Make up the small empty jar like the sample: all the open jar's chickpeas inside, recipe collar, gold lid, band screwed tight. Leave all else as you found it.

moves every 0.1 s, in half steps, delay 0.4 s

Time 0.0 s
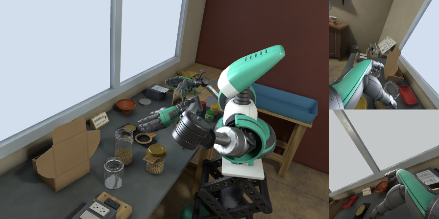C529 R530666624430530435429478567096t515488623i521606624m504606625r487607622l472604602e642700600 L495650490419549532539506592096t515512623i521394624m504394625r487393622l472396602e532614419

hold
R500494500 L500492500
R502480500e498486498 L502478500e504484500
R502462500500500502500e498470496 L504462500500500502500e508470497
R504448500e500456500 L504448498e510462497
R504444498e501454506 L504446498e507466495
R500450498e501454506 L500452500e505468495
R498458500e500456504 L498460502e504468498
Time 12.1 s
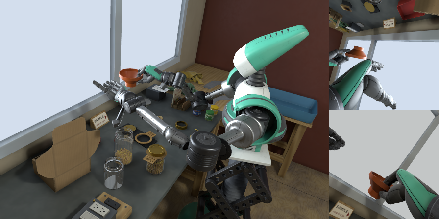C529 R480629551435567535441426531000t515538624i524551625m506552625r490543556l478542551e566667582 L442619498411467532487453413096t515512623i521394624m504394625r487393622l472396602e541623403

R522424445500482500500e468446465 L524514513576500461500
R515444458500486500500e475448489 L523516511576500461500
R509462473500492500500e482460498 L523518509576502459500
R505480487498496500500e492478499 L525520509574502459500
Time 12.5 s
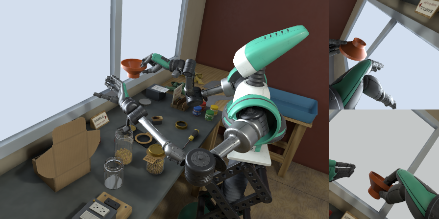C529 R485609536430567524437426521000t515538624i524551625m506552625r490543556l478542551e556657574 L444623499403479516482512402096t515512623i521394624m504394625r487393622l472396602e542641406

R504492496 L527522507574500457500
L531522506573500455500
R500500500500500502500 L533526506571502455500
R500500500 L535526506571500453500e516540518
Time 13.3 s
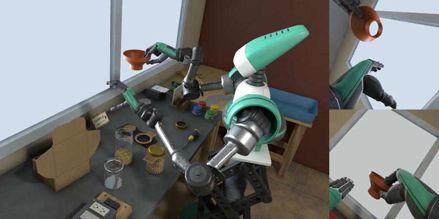C529 R489595525427567516435426515000t515538624i524551625m506552625r490543556l478542551e550645569 L455634503406526520519594470096t515512623i521394624m504394625r487393622l472396602e547660414

L554524510567502450500e529538523
L559522509566502448500e531538523
L563518509566502446500e540546532
L563514509561502451500
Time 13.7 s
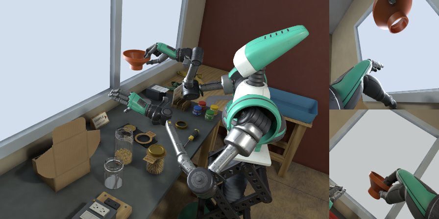C529 R489595525427567516435426515000t515538624i524551625m506552625r490543556l478542551e550646569 L464641505419543539553583518096t515512623i521394624m504394625r487393622l472396602e552668418

L557510509551502458500
L545506507538502467500
L531504504525502477500
L516502502513502488500
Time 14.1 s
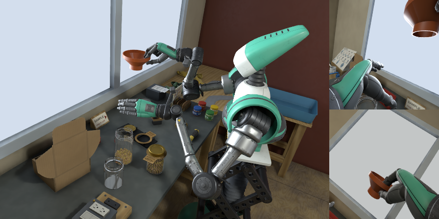C529 R489595525427567516435425514000t516538624i524551625m507552625r490543556l478542551e550646569 L477646508437545563578539549096t515512623i521394624m504394625r487393622l472396602e559677423

L506500499505500495500
hold
hold
hold
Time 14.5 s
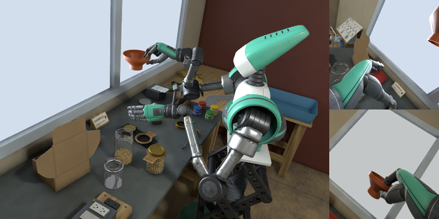C529 R489595525427567516435425515000t516538624i524551625m507552625r490543556l478542551e550646569 L488648510449538577584503554096t515512623i521394624m504394625r487393622l472396602e566683428

B500503500
B499509500
B499518499
B499527499
B498535499
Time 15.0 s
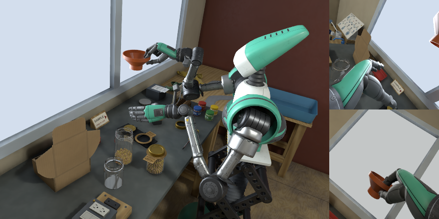C529 R489595525427567516435425515000t516538624i524551625m507552625r490543556l478542551e550646569 L488648510450537578584499554096t515512623i521394624m504394625r487393622l472396602e566683428

B497541499
B497546498
L502498500 B497550498
B497553498
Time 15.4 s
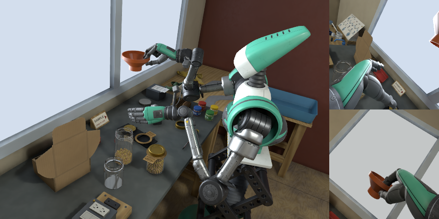C529 R488595520427567516435425515000t516538624i524551625m507552625r490543556l478542551e549646563 L488648505450537578584500554096t515512623i521394624m504394625r487393622l472396602e565683422

B497554499
B497554499
B497553499
B498550498
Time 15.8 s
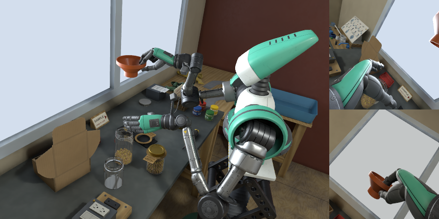C529 R485595501427567516435425515000t516538624i524551625m507552625r490543556l478542551e547646544 L485648486450537578584500554096t515512623i521394624m504394625r487393622l472396602e562683403

Rt504517493m498493496 B498545498
B498539499
B498533499
B498526499
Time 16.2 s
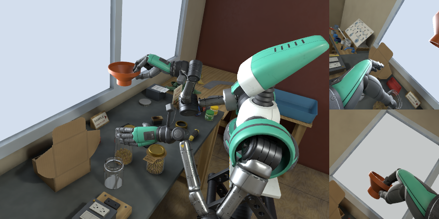C529 R481595478427567517435425515000t516538624i524551625m507552625r490543556l478542551e543646521 L481648463450537579584499554096t515512623i521394624m504394625r487393622l472396602e558683380

R503498506 B499517499
B500508500
hold
hold
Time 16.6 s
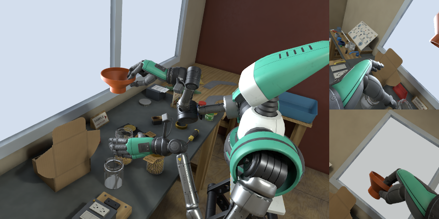C529 R478595461427567517435425515000t516538624i524551625m506552625r490543556l478542551e540646505 L478648446451537579585499553096t515512623i521394624m504394625r487393622l472396602e555683364

hold
Rt503517494m500494498
hold
hold
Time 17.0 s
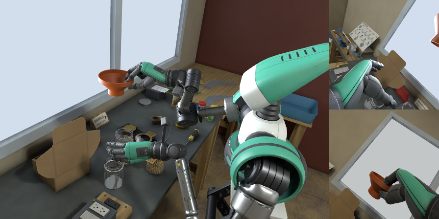C529 R478595456427567517435425515000t516538624i524551625m506552625r490543556l478542551e540646500 L477648442451537579585499553096t515512623i521394624m504394625r487393622l472396602e554683359

hold
hold
R500512502 L500512500500502500500
R502528502500498500500 L498528498500504500500
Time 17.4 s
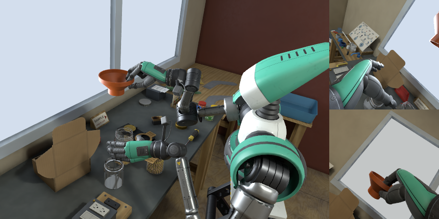C529 R478595457427567517435425515000t516538624i524551625m506552625r490543556l478542551e540646500 L477648442451537579585500553096t515512623i521394624m504394625r487393622l472396602e554683359

R502552502500496500500 L494552497500508500500
R500572504500494500500 L491572495500512500500
R501594506500494500500e540554552 L489592495500514500500e543492453
R501606508500492500500e546546569 L487606495500516500500e539488453
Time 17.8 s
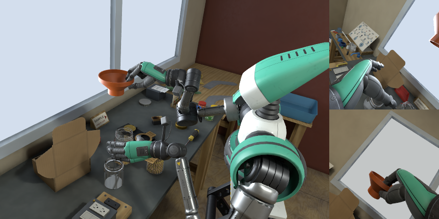C529 R478596457427567517435425516000t516538624i524551625m506552626r490543556l478542551e540646500 L477648443451537579585500553096t515512623i521394624m504394625r487393622l472396602e554683359

R501612508500490500500e559560558 L489612495500518500500e534490462
R501614508498490498500 L489610493498518500500e525492473
R503614506498488498500 L489598495498514500500e514494482
R503612506500488500500 L491582495500512500500
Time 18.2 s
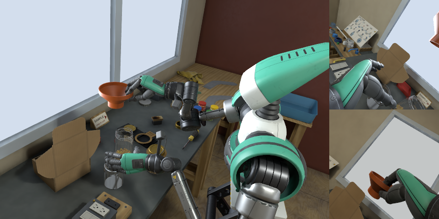C529 R478611458427567514435425513000t516538624i524551625m506552626r490543556l478542551e546656507 L475663442458537583589500546096t515512623i521394624m504394625r487393622l472396602e562683351

R503612508500486500500 L494560497500510500500
R501610510500486500500 L496538498500506500500
R501600508500486500500 L498518500
R501584506500486500500t502517493m499493496e548508533
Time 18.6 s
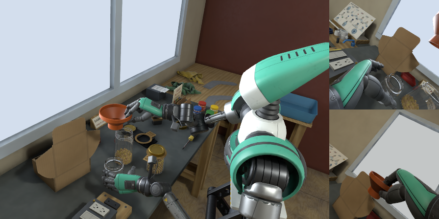C529 R478635459426567508434426508000t516538624i524551625m506552626r490543556l478542551e560669518 L473686441468538587594500534096t515512623i521394624m504394625r487393622l472396602e567681345

R500560504500490500500e531500525
R500538504500494500500
R502518502
R500506500
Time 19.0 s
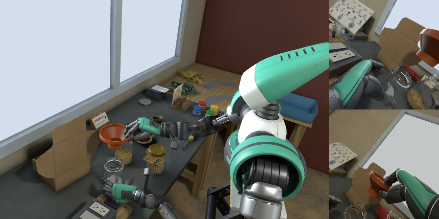C529 R478658460425567501433425501000t516538624i524551625m506552626r490543556l478542551e575675527 L472695441473537589596500529096t515512623i521394624m504394625r487393622l472396602e568681345

hold
hold
hold
hold
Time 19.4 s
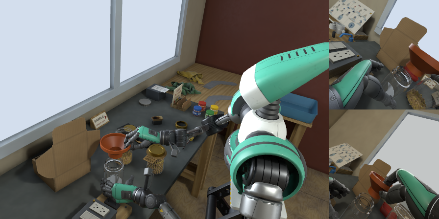C529 R478668461425567497433425498000t515538624i524551625m505551625r490543556l478542551e580676530 L472695441473538589596500530096t515512623i521394624m504394625r487393622l472396602e568681345

R500496500
hold
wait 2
R500500498498500496500
R498500496495500491500
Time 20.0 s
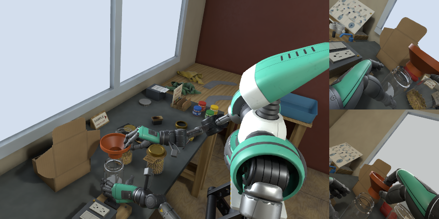C529 R478667461425567497433425498000t515538624i524551625m505551625r490543556l478542551e580676530 L472695441473538589595500530096t515512623i521394624m504394625r487393622l472396602e568681345

R494502497490500483500
R491504495488500479500
R491508495488500479500
R493510495490500483500
R496516496495500491500
